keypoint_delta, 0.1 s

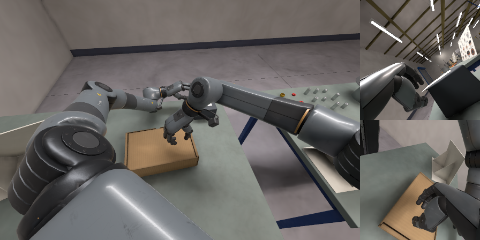R 0 467 298, 13 99 3, -97 14 -20, 30, tips 16 24 123, 26 70 125, 6 69 124, -15 71 121. L 54 534 636, 80 57 18, -56 82 -13, 29, tips 17 -24 123, 26 -70 125, 6 -70 125, -13 -40 67. Base. Head 36 50. Camera 617, 0 77 64, 100 0 0

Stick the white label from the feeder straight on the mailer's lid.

R500500500504500501495501500t500500500i500500500m500500500r500500500 L503502501503496501498503500t500500500i500500500m500499500r500500500 B500500500 E500500
